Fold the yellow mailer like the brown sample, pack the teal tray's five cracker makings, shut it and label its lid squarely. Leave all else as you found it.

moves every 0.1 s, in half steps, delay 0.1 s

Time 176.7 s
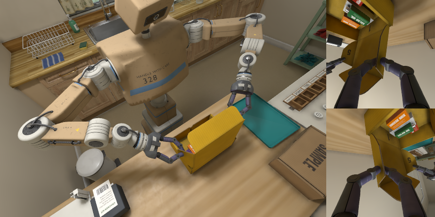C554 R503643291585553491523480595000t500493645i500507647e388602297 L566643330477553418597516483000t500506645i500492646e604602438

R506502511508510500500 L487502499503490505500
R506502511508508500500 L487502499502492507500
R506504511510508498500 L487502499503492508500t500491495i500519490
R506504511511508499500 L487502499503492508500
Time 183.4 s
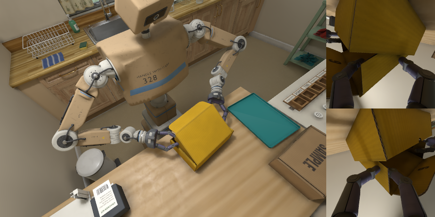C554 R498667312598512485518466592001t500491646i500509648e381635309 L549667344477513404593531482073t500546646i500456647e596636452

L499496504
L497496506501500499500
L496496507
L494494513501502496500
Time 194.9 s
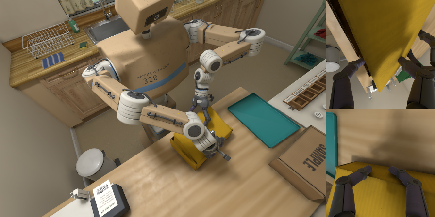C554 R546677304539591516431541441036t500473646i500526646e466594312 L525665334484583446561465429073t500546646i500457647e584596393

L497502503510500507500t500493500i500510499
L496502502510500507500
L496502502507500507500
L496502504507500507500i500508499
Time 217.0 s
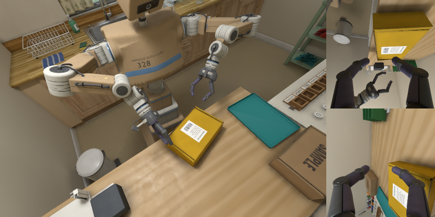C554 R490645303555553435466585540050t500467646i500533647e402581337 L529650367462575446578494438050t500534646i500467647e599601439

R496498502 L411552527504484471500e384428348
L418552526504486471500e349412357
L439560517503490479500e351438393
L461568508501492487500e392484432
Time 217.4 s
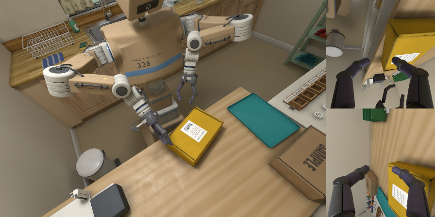C554 R489645303555553435466585540050t500467646i500533647e402581337 L511665372486583445581478446050t500534646i500467647e568585404

L482570502503496494500e450532463
L493570496e486560480
L500564492
L502552489
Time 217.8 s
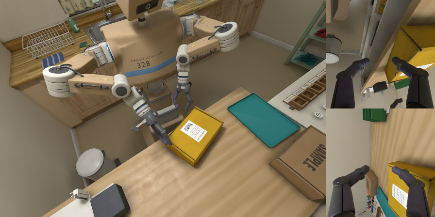C554 R489645303555553435466585540050t500467646i500533647e402581337 L509679371489584446581476447050t500534646i500467647e560591399

L509530484499500501500
L517512478
L520502475
L520498475
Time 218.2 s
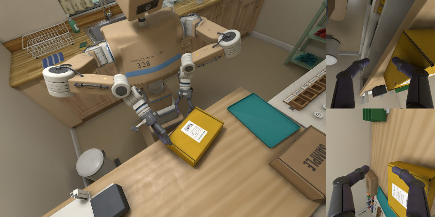C554 R489645303555553435466585540050t500467646i500533647e402581337 L512685365489583446582476447050t500533646i500467647e567601401

L518496474
L518496474
L517498475
L515494481
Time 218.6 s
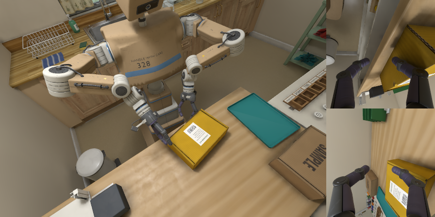C554 R489645303555553435466585540050t500467646i500533647e402581337 L515685360489583446582476447050t500533646i500467647e571602403

L503482503
L489464528
L496436540e496436504
L513410539e507414519
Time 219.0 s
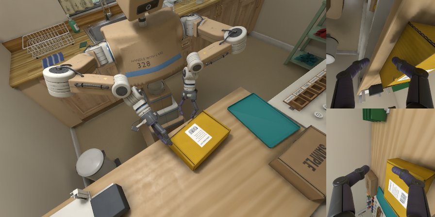C554 R489645303555553435466585540050t500467646i500533647e402581337 L516677362489583445582476447050t500533646i500467647e572594405

L523402537
L527404535
L526416531e521424554
L520428526
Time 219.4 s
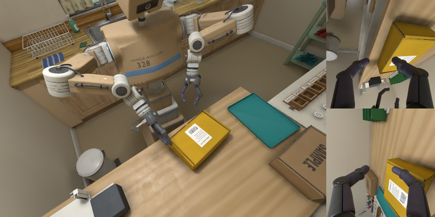C554 R489645303555553435466585540050t500467646i500533647e402581337 L522657369489583445582476447050t500533646i500467647e577576414

L508458515
hold
hold
L499498501
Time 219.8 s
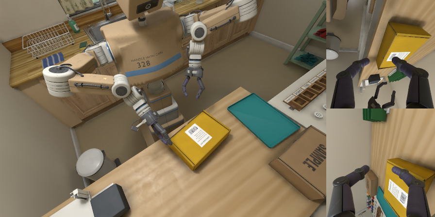C554 R489645303555553435466585540050t500467646i500533647e402581337 L523652371489583446582476447050t500533646i500467647e578572418

hold
hold
hold
hold
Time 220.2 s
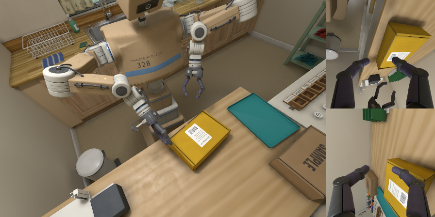C554 R489645303555553435466585540050t500467646i500533647e402581337 L523652371489583446582477447050t500533646i500467647e578572418

hold
hold
hold
hold
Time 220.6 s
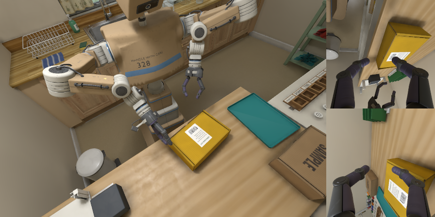C554 R489645303555553435466585540050t500467646i500533647e402581337 L523652371489583446582477447050t500533646i500467647e578572418

done
